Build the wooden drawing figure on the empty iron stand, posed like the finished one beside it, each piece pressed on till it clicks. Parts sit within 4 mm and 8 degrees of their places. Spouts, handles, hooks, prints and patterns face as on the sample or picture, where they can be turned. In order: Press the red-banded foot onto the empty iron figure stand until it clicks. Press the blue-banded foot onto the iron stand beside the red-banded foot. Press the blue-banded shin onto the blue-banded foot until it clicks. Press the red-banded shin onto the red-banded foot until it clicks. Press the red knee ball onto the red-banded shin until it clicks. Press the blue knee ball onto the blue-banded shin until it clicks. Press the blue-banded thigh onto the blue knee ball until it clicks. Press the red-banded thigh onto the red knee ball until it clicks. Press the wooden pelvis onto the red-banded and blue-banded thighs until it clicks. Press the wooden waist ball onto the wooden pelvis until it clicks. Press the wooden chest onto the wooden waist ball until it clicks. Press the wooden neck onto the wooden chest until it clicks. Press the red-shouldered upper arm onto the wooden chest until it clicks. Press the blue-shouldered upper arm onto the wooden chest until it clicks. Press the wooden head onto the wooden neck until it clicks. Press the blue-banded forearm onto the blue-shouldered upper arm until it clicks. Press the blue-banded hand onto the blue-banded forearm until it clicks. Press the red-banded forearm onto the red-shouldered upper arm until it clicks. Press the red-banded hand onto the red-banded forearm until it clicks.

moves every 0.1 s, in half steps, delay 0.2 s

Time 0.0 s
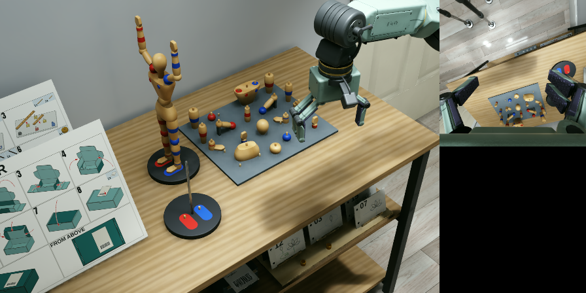C542 R547693479500600500403500475120e616663528

hold
R500494500
R500480500e500482500
R500464500e500464500
R500454500e500454500
R500452500e499454498
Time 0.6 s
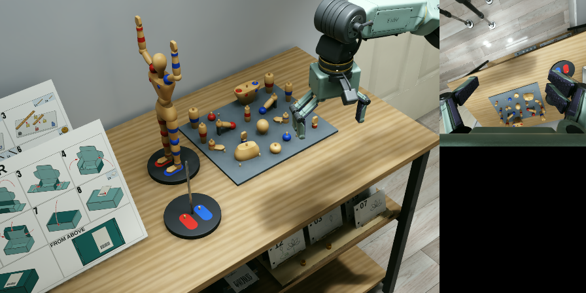C542 R547688479500600500403500475120e616659528

R500454500e499456498
R500464500e501462502
R500480500e502472504
hold
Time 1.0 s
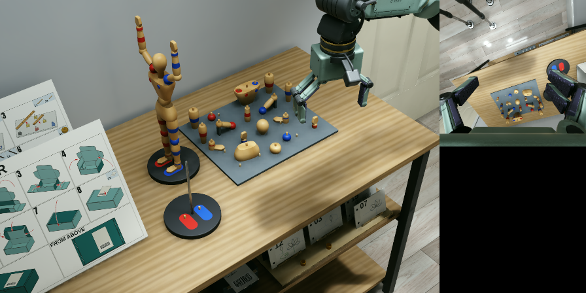C542 R547678479500600500403500475120e615649528

hold
hold
hold
hold
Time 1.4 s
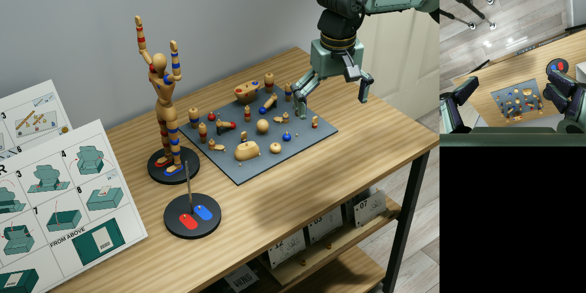C542 R547678479500600500403500475120e616648528

B500502501
B501506505
B502512510
B502518516
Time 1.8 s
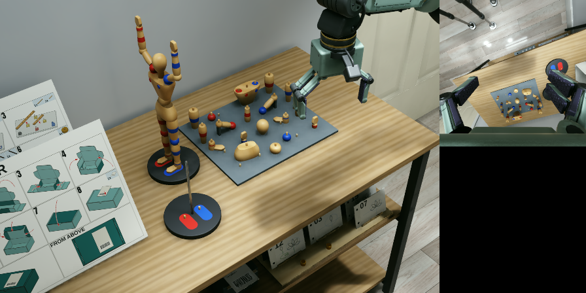C542 R546678478500600500403500475120e614648528

B503524520
B503528524
B504532528
B504536531
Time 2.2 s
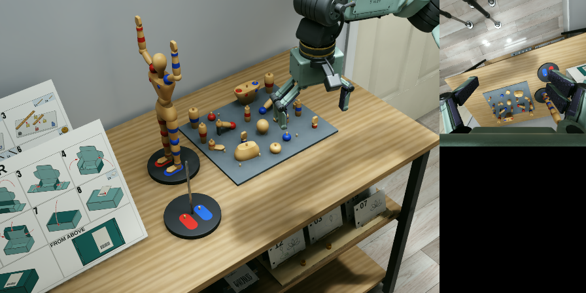C542 R532678469500600500405500469120e597648523

B504539533
B504540534
B505541535
B505540535
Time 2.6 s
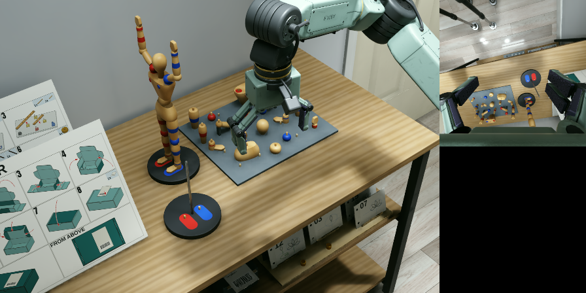C542 R510678452500600500408500460120e570648512

B504539534
B504538532
B504536530
B504533528
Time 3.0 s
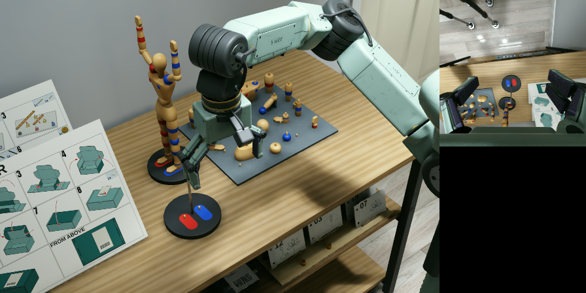C542 R489678432500600500413500451120e542648498

B503529525
B503523520
B502517515
B502512511
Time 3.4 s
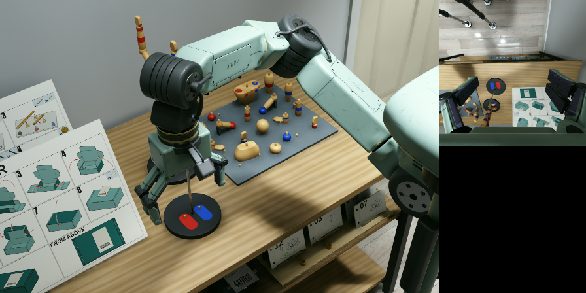C542 R475678415500600500417500444120e523648486

B501507506
hold
hold
hold
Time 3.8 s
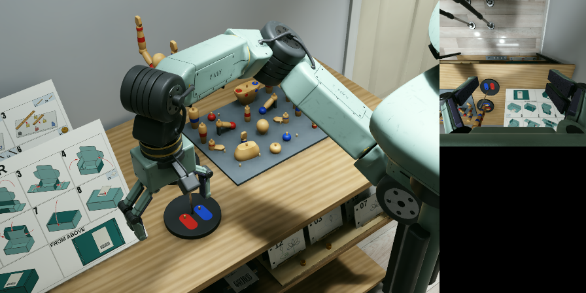C542 R472678411500600500418500442120e518648482

hold
hold
R507504518
R514510537
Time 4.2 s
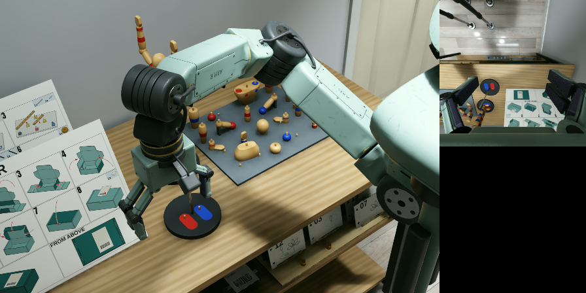C542 R472678411500600500418500442120e518648482

R523518555498502500500
R528522566
R533526582498502500500
R536528592498502500500
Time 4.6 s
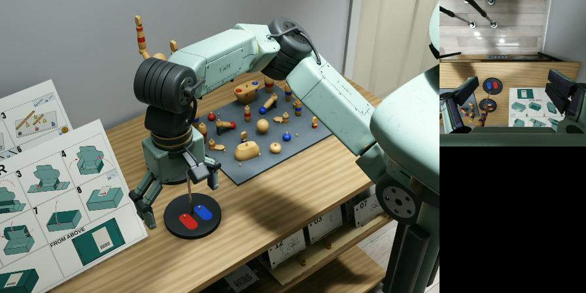C542 R477682422499600499418499443120e525651493

R538528594500504500500
R538528594500504498500
R538526594500504498500
R538524596500504500500e588520555
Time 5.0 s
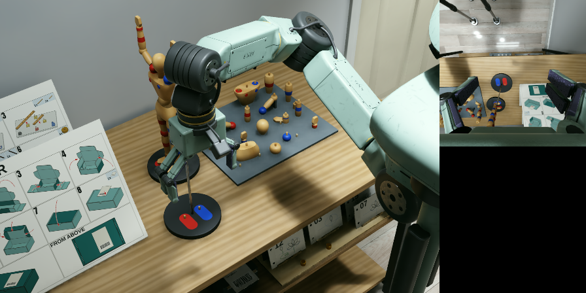C542 R485688443499600498416498445120e538659510

R538522598500504500500e599506546
R538516596502504500500e592508536
R536514598502504498500e594500526
R536512598502504498500e589504520
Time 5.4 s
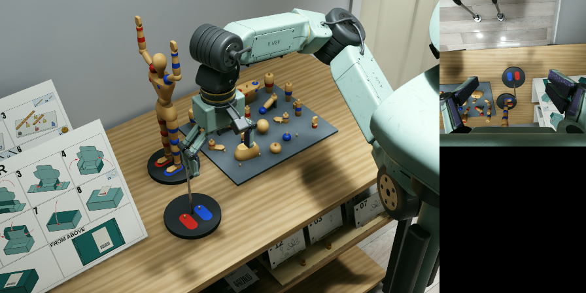C542 R493692464498600498415497448120e559663520

R536510598e587502513
R536510598502502498500e585498507
R534510598e574502503
R534512600e576496497
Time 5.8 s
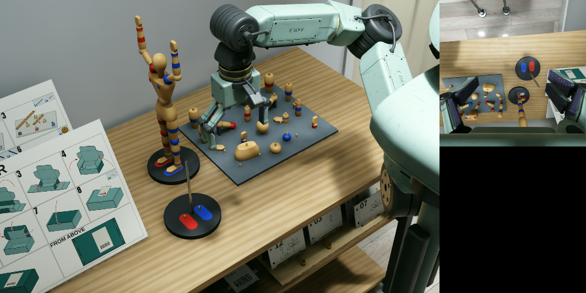C542 R501695486499600498414498449120e579664524

R536514600504500500500e570502496
R536514598504500500500e562498492
R536514598502500498500e555492489
R536514600e548502493
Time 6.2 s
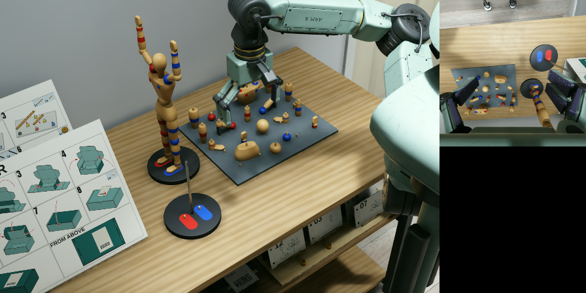C542 R509698507500600499414499450120e594665523

R534516594
R534516594502502500500
R529514582e527494490
R526512570502502500500e525482486
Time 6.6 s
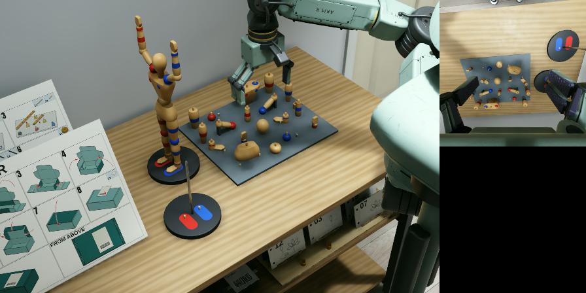C542 R517701529500600499413500450120e603667523

R519508549e516494493
R514508535502502500500e510502497
R505506518
hold
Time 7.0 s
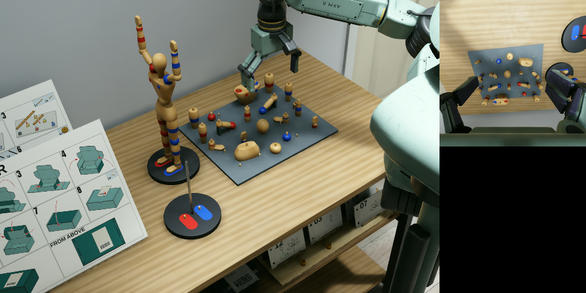C542 R522704541500600499413500451120e607666521

hold
hold
R500500500500500500460
R500500500500500500460
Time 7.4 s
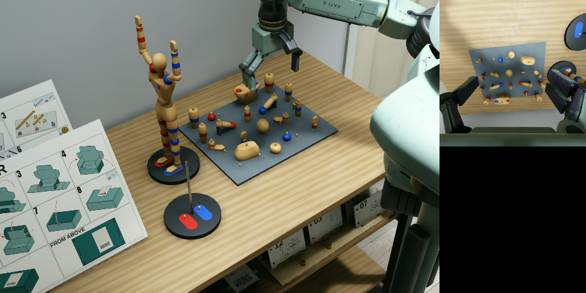C542 R522704542500600500413500451120e607666521

R500500500500500500460
R500500500500500500460
R500500500500500500460
R500500500500500500460
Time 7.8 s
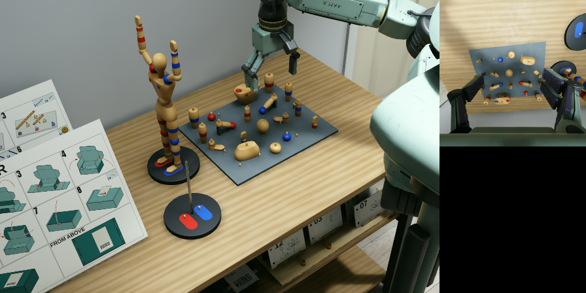C542 R522704542500600500413500451097e607666521

R500500500500500500460
R500500500500500500460
R500500500500500500463
hold
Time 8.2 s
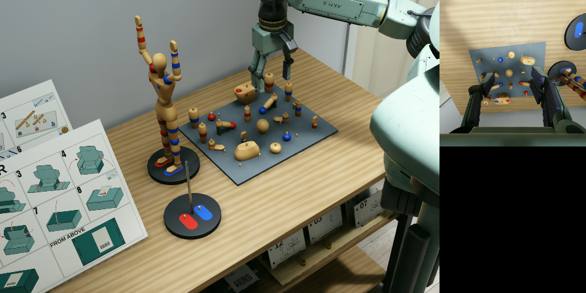C542 R522704542500600500413500451061e607666521

hold
hold
hold
hold
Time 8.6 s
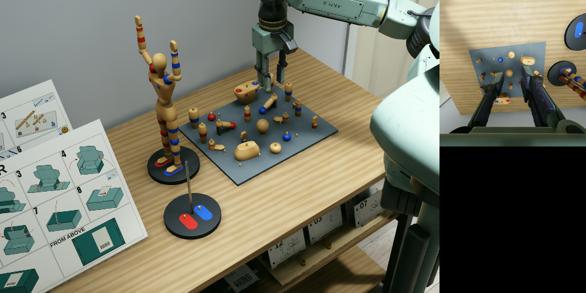C542 R522704542500600500413500451033e607666521

R498502500
R486512499502498502500
R472524500504496504500
R458536503506494506500
R446546503508492507500
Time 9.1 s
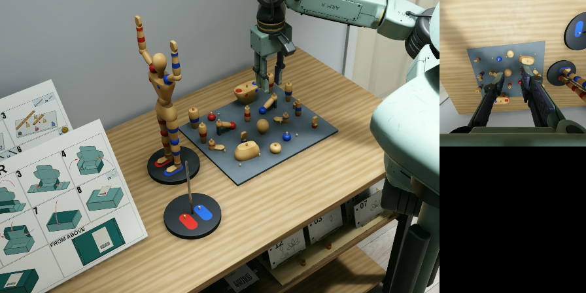C542 R519707542499600501413500450033e605667522

R434554504513490509500
R426560505515488511500
R422562503515488511500
R422566503515490511500
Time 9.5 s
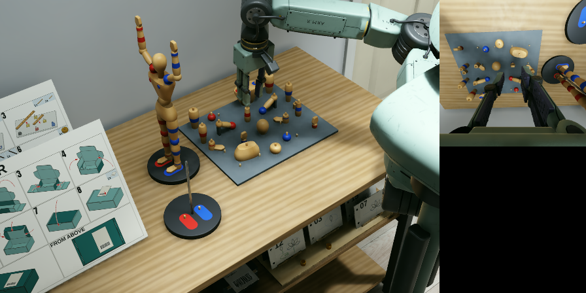C542 R505718543492599509417499444033e598672525

R426566503515490511500
R432566502515490511500
R444564499513492509500
R460558500510494507500
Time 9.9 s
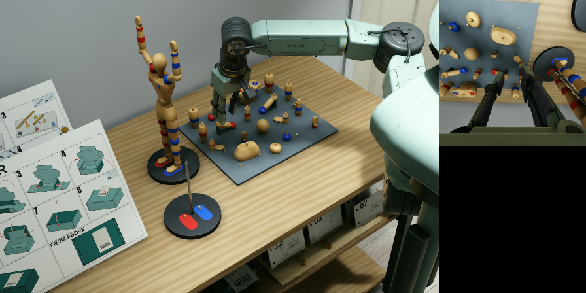C542 R489733543484597519422500437033e589679528

R476546501506496506500
R490532501
R498518500
R500506500502500500500
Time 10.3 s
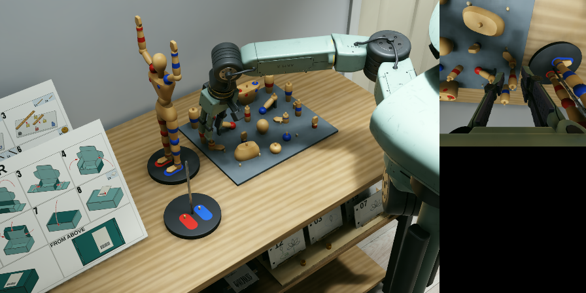C542 R483743543480595523424500435033e585684529

hold
hold
R502514500
R504530500500502502500
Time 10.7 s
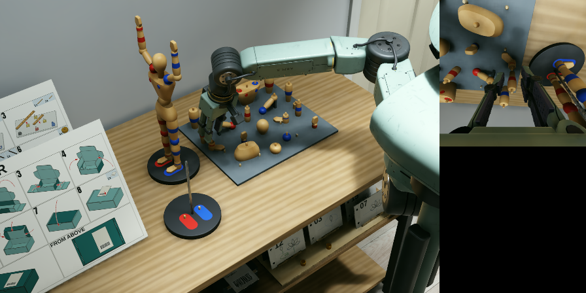C542 R483744543480595524424501435033e585684529

R502540500
R500538500
R500532500
R502524500
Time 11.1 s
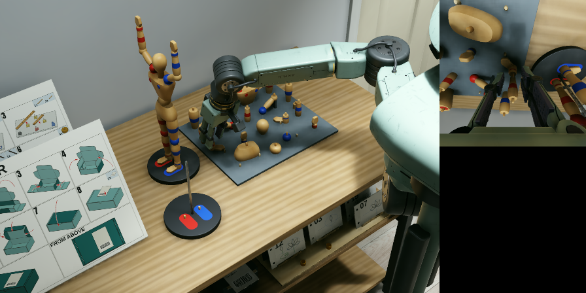C542 R483751543480595524424500436033e586688529

R500510500
R500502500
hold
hold
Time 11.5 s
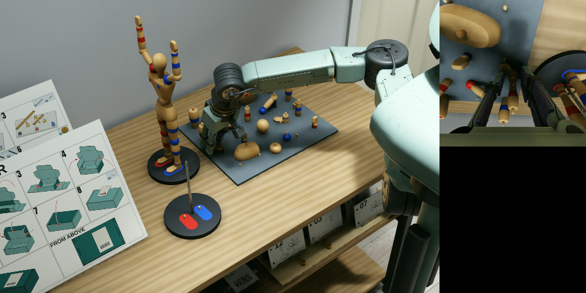C542 R483754543480595524424500435033e586689529

R500500500500500500467
hold
hold
hold
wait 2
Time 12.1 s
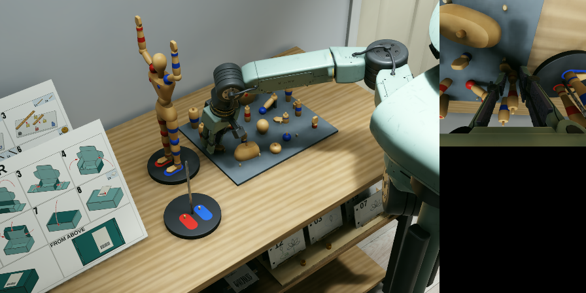C542 R483754543480595524424500435018e586689529

hold
hold
R500490498
R502472492500502500500
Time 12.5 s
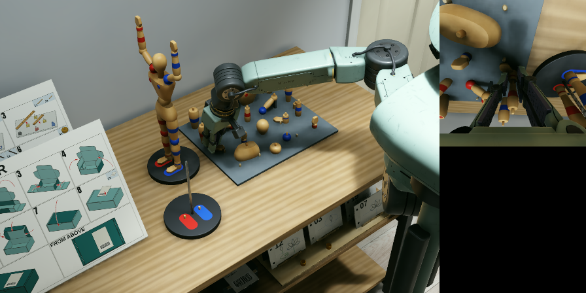C542 R483754543480595524424500435017e586689529

R503450482500506500500
R502434468498510500500
R501422454498516500500e492460495
R500418442498518500500e484456493
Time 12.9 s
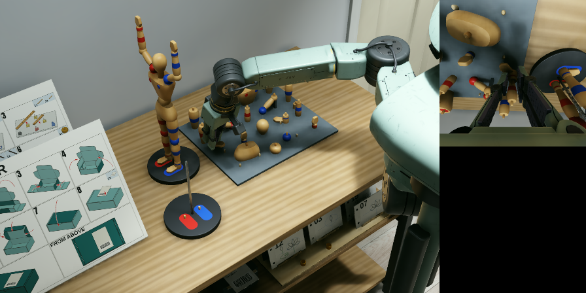C542 R484746540480595525422500438017e586684529

R500414432500520498500e475446490
R498416428500520498500
R491422424500520498500
R485428419500518500500
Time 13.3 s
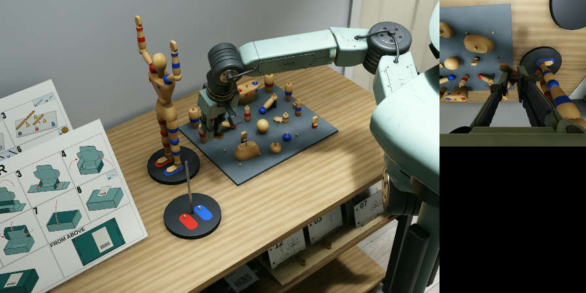C542 R484728527484595527414499449017e582673527

R479436415500516500500
R472440412500516498500
R464448410500516498500
R456456411500516498500
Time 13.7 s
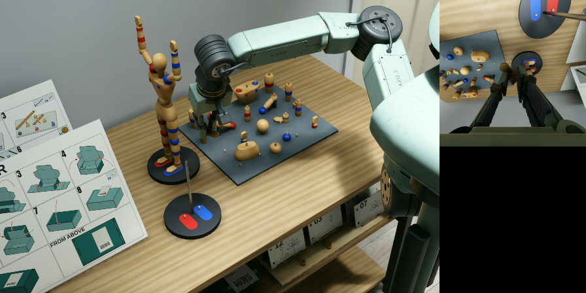C542 R480713509488595529408500461017e570661522

R449468413500518500500
R441484414500520500500e403484458
R437514426500522500500e398524468
R436550440500524502500e404544474
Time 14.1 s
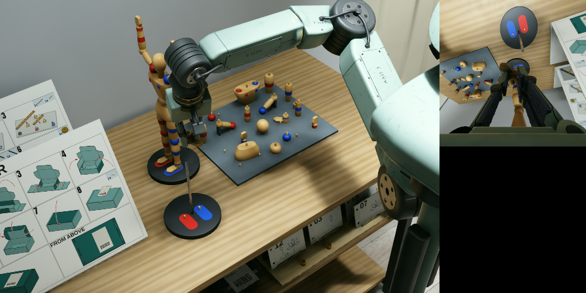C542 R470704489493595531403501474017e550654513

R441580458500522502500
R450592471500520502500
R461592482500516504500
R469584488500514504500
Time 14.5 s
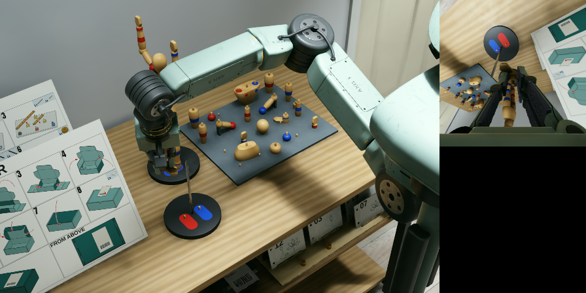C542 R457716477499595532400501492017e531663507

R476566494500510502500e475518488
R484548497500506500500
R492530498498504502500
hold
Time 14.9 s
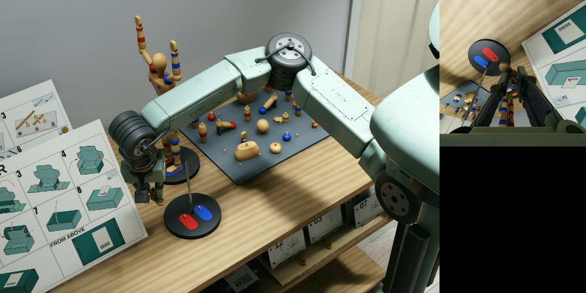C542 R450733475501595532400500501017e525669504

R500502500500500500500
hold
hold
R514500505
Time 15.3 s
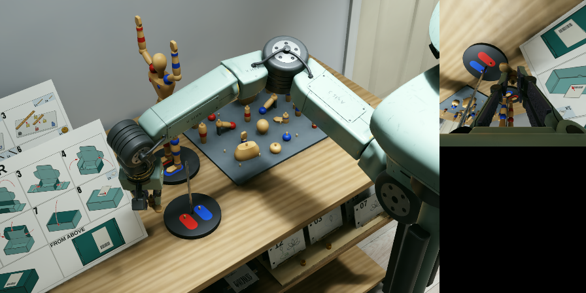C542 R450735474501595532400500503017e525670504

R535502510
R553506513
R561512516
R555526517
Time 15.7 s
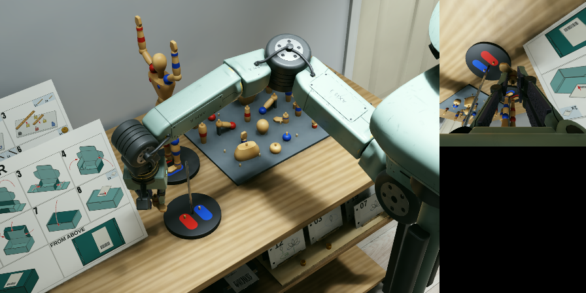C542 R455736476500595532400499502017e530669508

R545536513
R527536508
R510530503
R502518502
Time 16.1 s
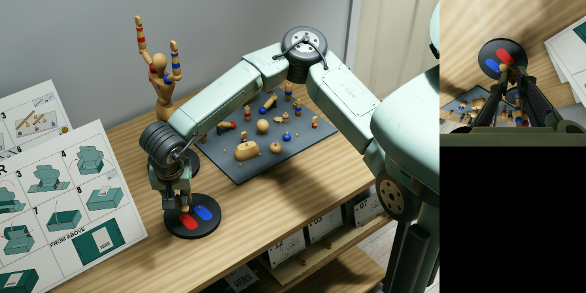C542 R466742479500595532400500502017e537670513

hold
hold
R500508500500506500500
R500518500500510502500
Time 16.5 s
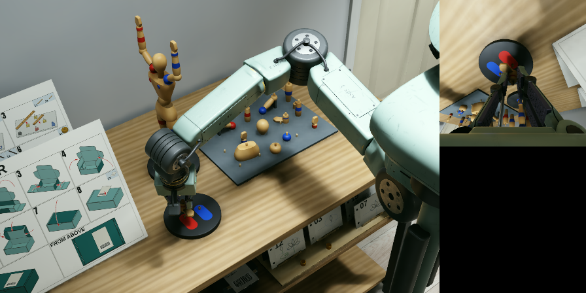C542 R466745479501595532400500503017e537671514

R500522500
R500520498498502500500
R500514498
R498510500
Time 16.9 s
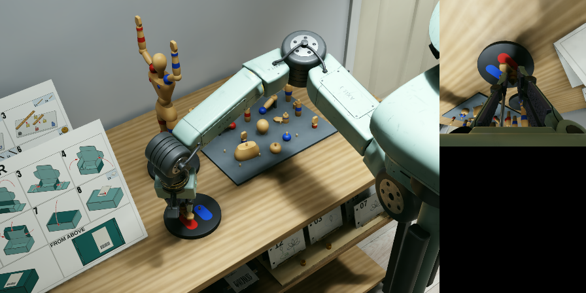C542 R467749479501595532400499507017e536673514

R500508500
R500510500
hold
hold
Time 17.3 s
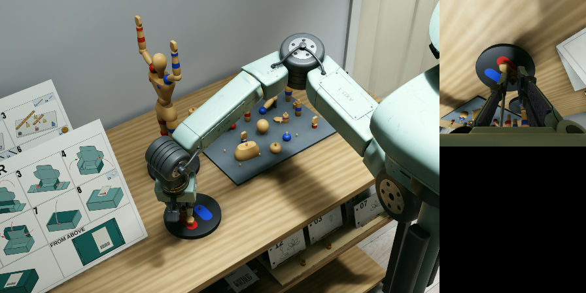C542 R466751479502595531400499507017e535675514

hold
R500508500
R500516500
R500516502
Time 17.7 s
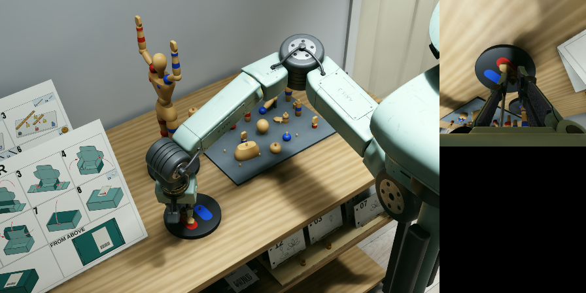C542 R466752479502595531400499507017e535675514

R500512502
R500512502500500500500
R500510500
R500504500
